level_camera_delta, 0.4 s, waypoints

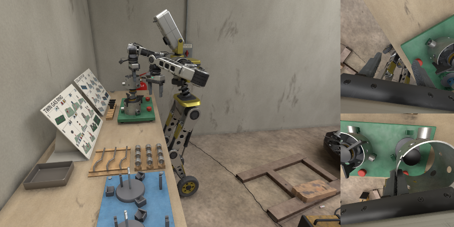R -261 343 1415, 1 100 1, -42 0 91, 3. L -87 366 1148, 0 100 -1, -82 0 58, 71. Base. Camera 571, 0 40 92, 100 -1 0

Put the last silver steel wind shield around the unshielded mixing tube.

R497581490499500501497 L500500501 B500500500
